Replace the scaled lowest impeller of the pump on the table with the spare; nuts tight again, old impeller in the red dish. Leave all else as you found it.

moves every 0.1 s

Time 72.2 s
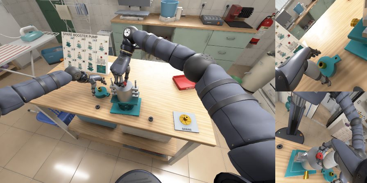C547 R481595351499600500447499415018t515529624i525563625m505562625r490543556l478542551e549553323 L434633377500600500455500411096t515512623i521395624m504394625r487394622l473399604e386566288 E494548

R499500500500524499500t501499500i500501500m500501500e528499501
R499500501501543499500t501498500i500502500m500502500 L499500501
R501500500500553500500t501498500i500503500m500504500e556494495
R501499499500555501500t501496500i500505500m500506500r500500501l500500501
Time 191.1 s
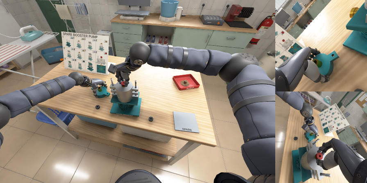C547 R481595351500600499435501576018t514528624i525562626m506561626r490541558l479541553e577551320 L434642378500600500454500411083t515500624i521403625m504402625r487406622l472407608e388571288 E494548

R500500498501552500500t505521493m500487494r499501498l500501498e468488507
R500500498500554500500 Le500498501
R499500498500556499500
R498500498500556499500t504520494m499488495r500501500e446486502
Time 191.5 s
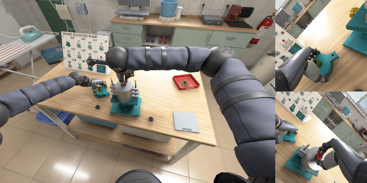C547 R482595351499600499520501598018t515528624i525562626m507561626r490542556l478542551e561547323 L434641378500600500454500411083t514500624i521403625m504402625r487406622l472407608e388570289 E494548

R498500498501541499500t502510498i498494498m499494498e460481499
R498499498501518499500t500499500i500501500m499500500r500500501
R499500499500490500500t500498500i500502500m500502500r500499500
R499500499500464500500t501497500i500502500m501502500
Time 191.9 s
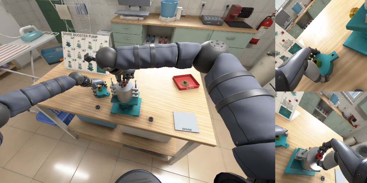C547 R482595351500600499530501595022t514526624i525565626m506563626r490541557l478542551e553543323 L435642378500600500454500411083t514500624i521403625m504402625r487406622l472407608e389570289 E494548

R500500499500449500500t501496500i500503500m501503500e546497497
R500500499500445500500t500494500i500507499m501509499r500499502l500499502
R499499499500445500500t500498500i499507499m500509498r500500504l501498505
R500500500500446501500i499504500r500499504l500499504e537509493
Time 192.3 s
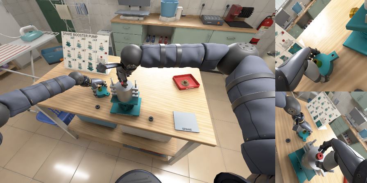C547 R481594351501600499460501592034t515522624i524570625m507571625r490541558l478540553e572544321 L435641378500600500454500411083t514500624i521403625m504402625r487406622l472407608e388570289 E494548

R501500500500450501500m500501500r500500506e528503493
R501500501501455501500l500500502
R500500501500458501500i500499500m500498501r500500504
R500500501500459501500l500500502
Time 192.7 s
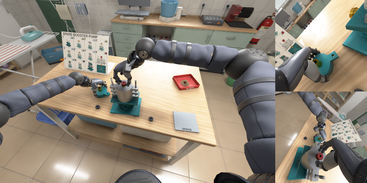C547 R481595351500600500407500537034t515523624i524571626m507572626r490540564l478540557e580547319 L435641378500600500454500411083t514500624i521403625m504402625r487406622l472407608e388570289 E494548

R500500501500459501500r500500502l500500502
R500500500500458500500t500504500i500494500m500495500l501499503e482532505 Lt501481501m501505501r501503500
R500500500500454500500m500494500e469532507
R500501500500449500500t500504501i500494500m500494500
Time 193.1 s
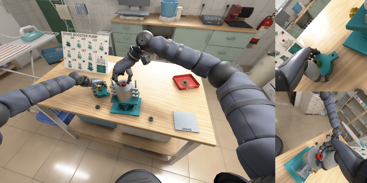C547 R481595351499600500404499472025t515526624i524566626m506567626r490540566l479539559e573559321 L434642378500600500454500411083t514500624i521403625m504402626r488406622l472407608e388571289 E494548

R500500500500446500500t500504500i500494499m500494499
R499500499501448499500t500499500i500494500m500494500
R499500499501467499500t500502500i500498500m500499500
R500499500t500511497i499496498m500497498r500500499l500500499
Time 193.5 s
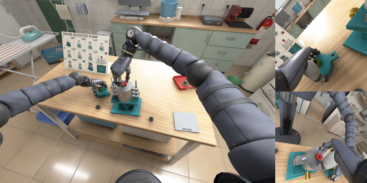C547 R481595351499600500435499424023t515524625i524562626m506562626r490540566l479539560e554559323 L435642378500600500454500411083t515500624i521403625m504402626r488406621l472407608e389570289 E494548

R502500501500498500500t501522494i499494497m500496497r500500497l500500497 L501500500
Rt500516496i499495498m500496498l501500497
Rt501515496i499493498m500494498r500500497
R500499499500504499500t502518495i498491497m499492497r500500497l501501497 Lt502481500i498510501m500505500
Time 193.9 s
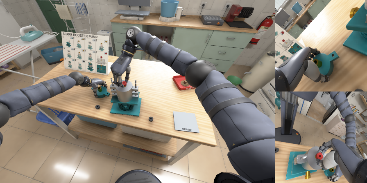C547 R481595351499600500436499423020t515528624i524563625m507563625r490540563l479539557e553559323 L435642378500600500454500411083t515500624i521403625m504402626r488406621l472407608e389570289 E494548

R500499499501524499500t502516496i498492498m499493498e526501500
R500500500501544499500r500500497
R501500500500552501500t502516495m500495498r500500497l500500498
R501500500500553501500t502519494i499490497m500493497l500500498e546496492
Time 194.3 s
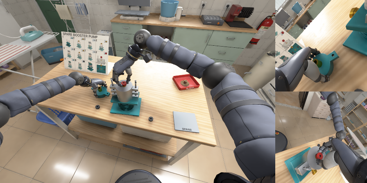C547 R481595351500600500403500476019t514529624i524564625m506562625r490540559l479540553e568561322 L434642378500600500454500411083t515500624i520403625m504402625r488406621l472407608e388570289 E494548

R500500499500550501500t503521493i498488496m500492496r500501497l500500498
R500500499500546501500t503522493m500491496l500501498
R500500499500544500500t504522493
R500500500500544500500r499501499
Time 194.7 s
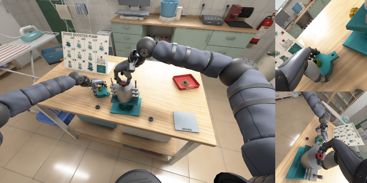C547 R481595351500600500410500543019t513529624i523563625m506563625r490541557l479541551e580555319 L435641378500600500454500411083t515500624i520403625m504402625r488406621l472407608e388570289 E494548

R500500500500543500500e496492502
R500500499500545500500
R500500499500549499500t505521493r500501499l500501500
R499500500500552499500
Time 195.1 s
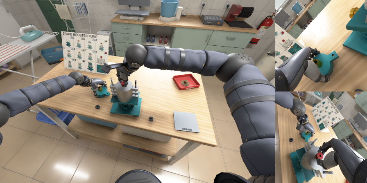C547 R481595351499600499459500591019t513530624i524564625m506563625r490542556l478541551e575552321 L435641378500600500454500411083t515500624i520403625m504402625r488406621l472407608e388570289 E494548

R499500500500554499500e456492508
R500500499500556499500
R499500499500556498500t505520493r500501500e446486503
R499499499500541498500t502510497i499494498m500496498e460476499 Lt500481500r501503501
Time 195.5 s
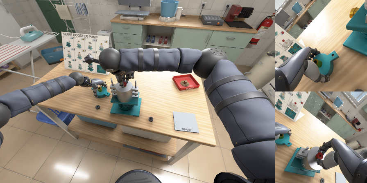C547 R481596351499600500537501593019t513530624i524564625m506563625r490543556l478542551e556549323 L435642378500600499454499411083t516500624i520403625m504402625r488406621l472407608e389571289 E494548

R500499499500518498500t499500500i499500500m500500501r500499500
R500499499500490499500t500498500i500502500m500501500r500499500e506484498
R500500500500464499500t500497500i500502500m500502500 Lr501502500
R501500500500450500500t501496500i500503500m500503499
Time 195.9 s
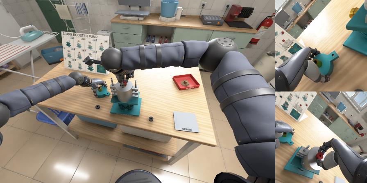C547 R481595351500600500511500599024t513527624i524567626m506566625r490542556l478542551e557541323 L435641378500600500454500411083t515500624i520403625m504402625r488406622l472407608e389570289 E494548

R500500500500445500500t501495500i500505500m500506500r500499502l500499502
R500499500500446500500t501496500l501498503
R501500500500448500500t501498500r500499506l501497504
R501499501500451501500m501501500r500499504l500499505
